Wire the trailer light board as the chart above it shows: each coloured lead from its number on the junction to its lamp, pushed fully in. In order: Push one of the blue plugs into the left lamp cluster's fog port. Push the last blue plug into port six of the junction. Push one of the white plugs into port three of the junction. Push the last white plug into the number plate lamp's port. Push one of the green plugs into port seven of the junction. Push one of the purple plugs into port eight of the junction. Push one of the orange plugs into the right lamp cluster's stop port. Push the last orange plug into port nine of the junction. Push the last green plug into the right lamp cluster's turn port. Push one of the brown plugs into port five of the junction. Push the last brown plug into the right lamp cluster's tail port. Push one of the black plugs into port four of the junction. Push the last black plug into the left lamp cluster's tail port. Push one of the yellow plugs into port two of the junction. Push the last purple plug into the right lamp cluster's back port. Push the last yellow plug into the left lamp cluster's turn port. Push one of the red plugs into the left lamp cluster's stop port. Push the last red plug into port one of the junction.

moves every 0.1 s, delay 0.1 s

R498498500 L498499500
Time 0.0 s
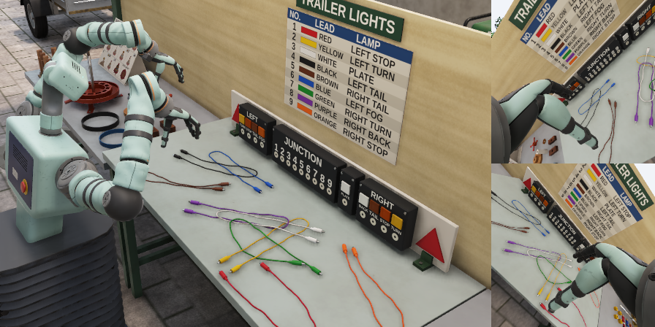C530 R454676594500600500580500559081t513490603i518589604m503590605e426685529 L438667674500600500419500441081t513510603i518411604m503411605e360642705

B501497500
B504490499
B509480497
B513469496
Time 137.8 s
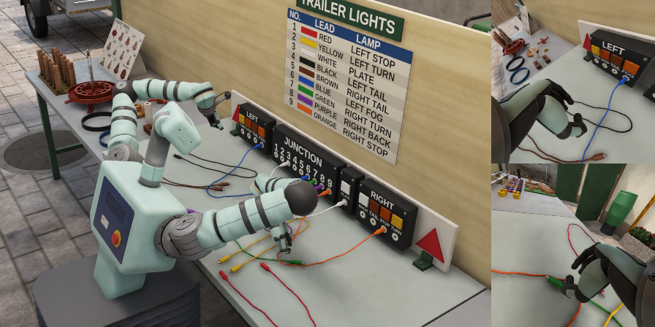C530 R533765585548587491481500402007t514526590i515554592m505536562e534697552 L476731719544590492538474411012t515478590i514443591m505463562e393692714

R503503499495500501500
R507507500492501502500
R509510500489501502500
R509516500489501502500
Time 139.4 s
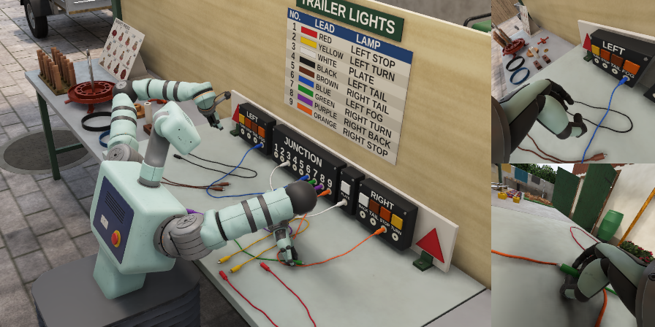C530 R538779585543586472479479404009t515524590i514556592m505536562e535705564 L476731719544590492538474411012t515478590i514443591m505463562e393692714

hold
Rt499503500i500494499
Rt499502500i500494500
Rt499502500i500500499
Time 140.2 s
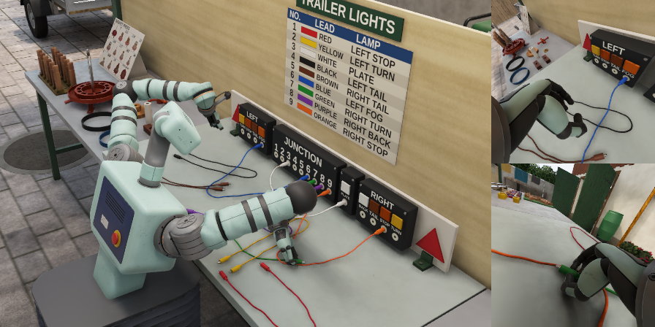C530 R538779585543586472479479405002t516528590i516548591m505536561e535705564 L476731719544590492538474411012t515478590i514443591m505463562e393692714

Rm500500497
Ri504482488
Rt501518489m500500497
hold
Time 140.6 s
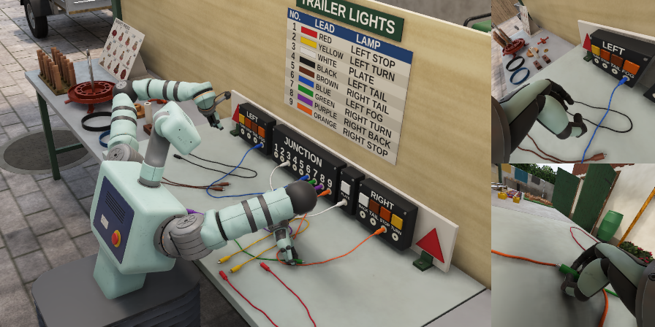C530 R538779585543586472479479405002t516528590i515548592m505536558e535705564 L476731719544590492538474411012t515478590i514443591m505463562e393692714

hold
Rt501519489i504481487m500500498
hold
hold
R501494499501499500500m500501498
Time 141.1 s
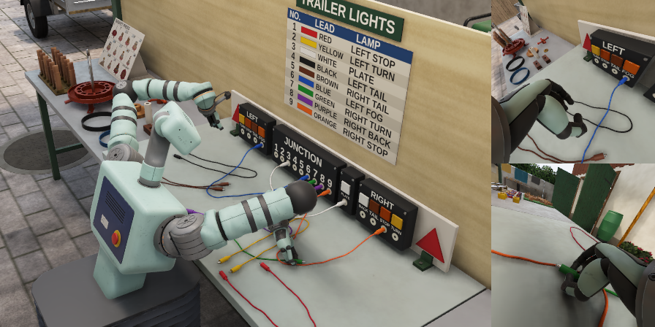C530 R538779585543586471479479405001t516528590i515548592m506536555e535705564 L476731719544590492538474411012t515478590i514443591m505463562e393692714

R503487499502497499500
R506476499503495499500t502518490i504482488
R511465499504493499500t501513493i503486491m500501499
R520460499505491498500t500509495i502489494m500501499
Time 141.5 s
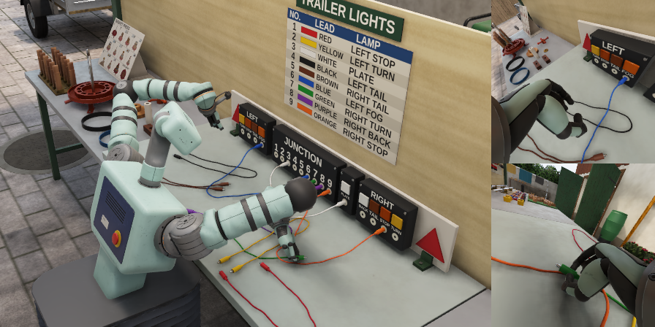C530 R540774585545586476483482403002t515528591i515548592m505537553e534700562 L477731719544590492538474411012t515478590i514443591m505463562e393692714

R530459499506489498500t500510495
R538464499508487499500t501513493i503487492
R543472499509485498500t501515492i503485490e496493466
R546483498509484498500t501516491i503484489
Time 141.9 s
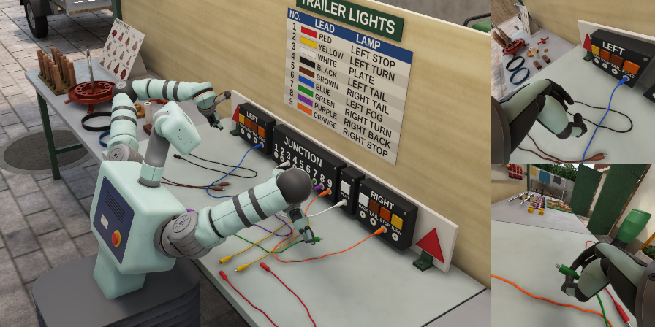C530 R553757586549587493499492400003t515528591i516547593m505538552e529687549 L476731719544590492538474411012t515478590i514443591m505463562e393692714

R547493498509484499500t502518490i504482488
R548499498510483500500t502520488i504481486
R549502498510483500500
R548509498510484500500
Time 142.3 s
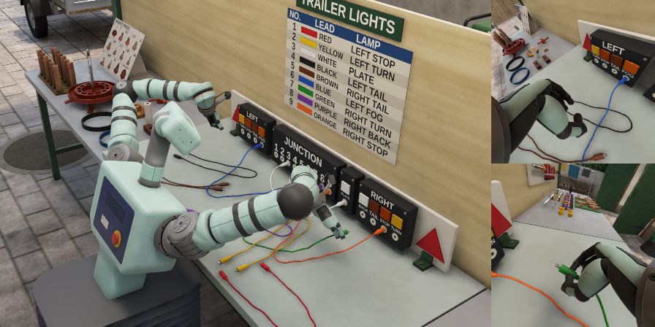C530 R574753586548586517523506403003t515528591i516547593m505538552e529690535 L476731719544590492538474411012t515478590i514443591m505463562e393692714

R547515499510484501500
R542519502509486502500
R534520504507489501500
R525518507505493500500
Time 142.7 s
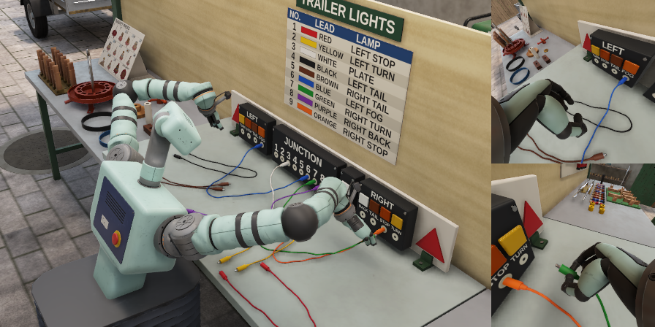C530 R594759587539583539544520413003t515528591i516547593m505538552e531699528 L476731719544590492538474411012t515478590i514443591m505463562e393692714

R519516509504495500500
R515513509503497500500
R513509508502498500500
R511505507
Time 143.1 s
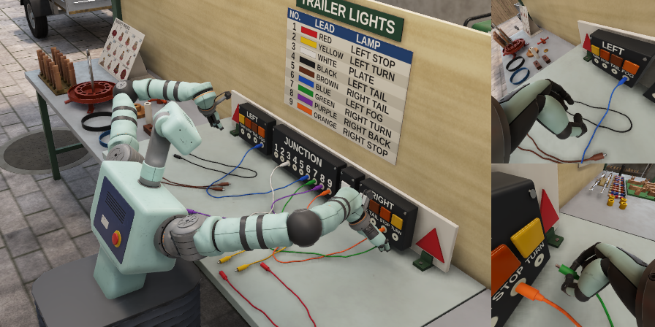C530 R604766591535581546551525418003t515528591i516547593m505538552e534705531 L476731719544590492538474411012t515478590i514443591m505463562e393692714

R508502506500499500500
R505500504t502518489i504483487
R503499502t501514492i503486491
Rt501510495i502490494
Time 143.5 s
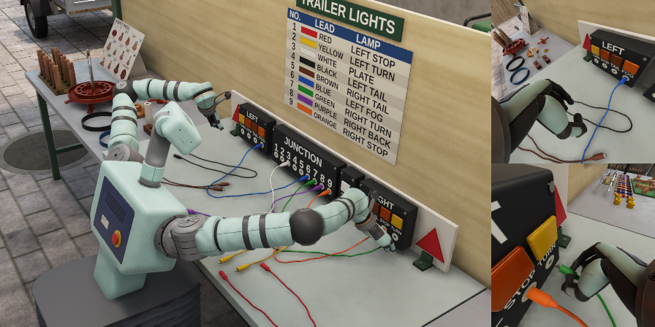C530 R608768594534581547552525419003t515528591i515547593m505538552e536707535 L476731719544590492538474411012t515478590i514443591m505463562e393692714

hold
hold
hold
hold
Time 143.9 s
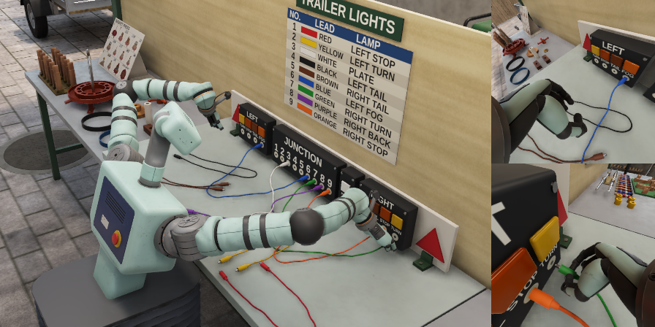C530 R608768594534581547553525419003t515527591i517547593m505538552e536707536 L476731719544590492538474411012t515478590i514443591m505463562e393692714

hold
hold
R498498500
hold
hold
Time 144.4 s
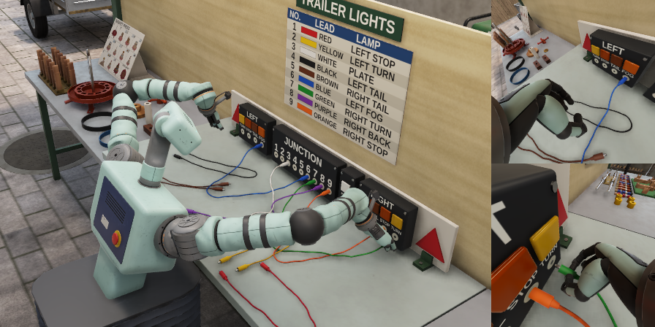C530 R608768594534581547553525419003t515527591i517547593m505538552e536707536 L476731719544590492538474411012t515478590i514443591m505463562e393692714

hold
R500498500
R501497500
R501496501
R502496502
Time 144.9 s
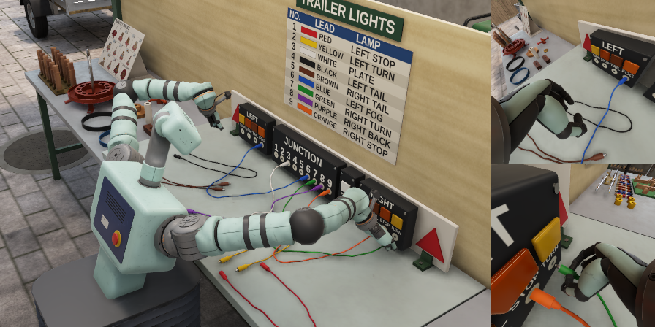C530 R609768594534581547553525419003t515527591i517547593m505538552e536707536 L476731719544590492538474411012t515478590i514443591m505463562e393692714

R503497502
R503498502
R502496501
R501496501t502512494i501488493
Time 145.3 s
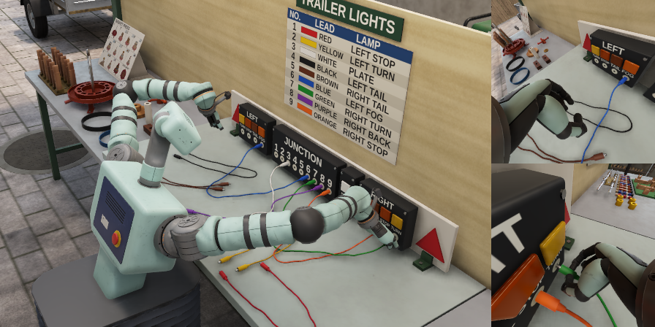C530 R610767595534581547552525419003t515527591i517547593m505538552e537708537 L476731719544590492538474411012t515478590i514443591m505463562e393692714

R500496501t502514492i501486491
Rt503516491i502485490
R500497500t503518490i503483488
Rt503519489i503482487
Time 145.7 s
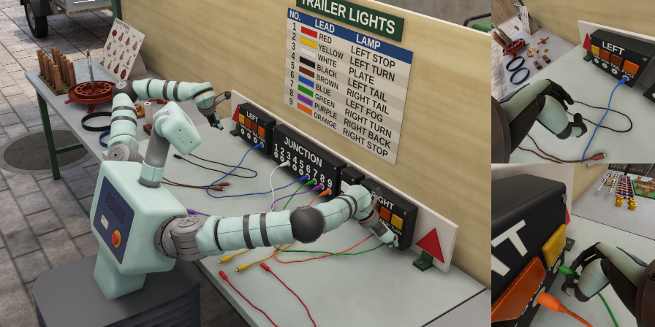C530 R610767595534581547553525419003t515528591i516547593m505538552e537707538 L476731719544590492538474411012t515478590i514443591m505463562e393692714

Rt503520488i504481486
hold
hold
hold
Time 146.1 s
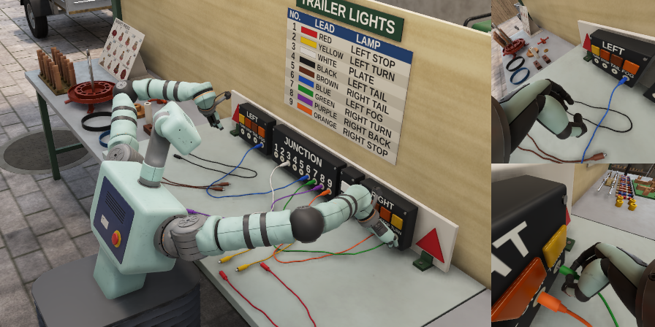C530 R610766595534581547553525419003t515528591i515547593m505538552e537707538 L476731719544590492538474411012t515478590i514443591m505463562e393692714

R500497500
R501496501
R502496501
R503496502
